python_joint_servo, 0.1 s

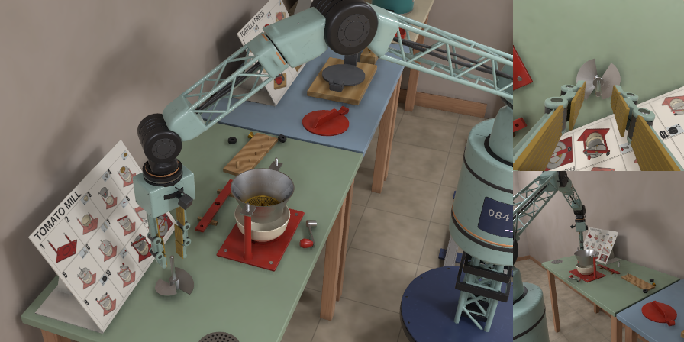R joints 49 60 63 0 58 -110, 687 -760 122, 0 0 -100, 87 -49 0, 45. Torso joints 121. Base. Camera 1757 -106 1270, -75 -30 -59, -37 93 0
arm.servo_j([0.858, 1.047, 1.093, -0.001, 1.005, -1.916])
arm.gripper.move(0.045)
torso.move(0.121)
base.move(0.000, 0.000, 0.000)

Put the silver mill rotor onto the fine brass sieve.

arm.servo_j([0.858, 1.059, 1.103, -0.001, 0.978, -1.916])
